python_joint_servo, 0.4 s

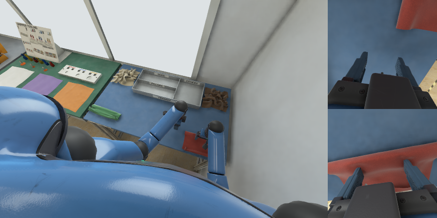R joints -9 -4 102 0 -98 10, 410 -166 31, 1 0 -100, -2 -100 0, 94. L joints -25 11 88 0 -99 -66, 465 34 51, 0 0 -100, -100 2 0, 66. Torso joints 766. Base. Camera 94 20 856, 49 15 -86, 29 -96 0
right.servo_j([-0.151, -0.067, 1.781, -0.001, -1.706, 0.170])
right.gripper.move(0.094)
left.servo_j([-0.439, 0.195, 1.531, 0.001, -1.726, -1.152])
left.gripper.move(0.066)
torso.move(0.766)
base.move(0.000, 0.000, 0.000)

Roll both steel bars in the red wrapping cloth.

right.servo_j([-0.140, -0.010, 1.714, 0.001, -1.699, 0.159])
left.servo_j([-0.439, 0.196, 1.530, 0.001, -1.726, -1.152])
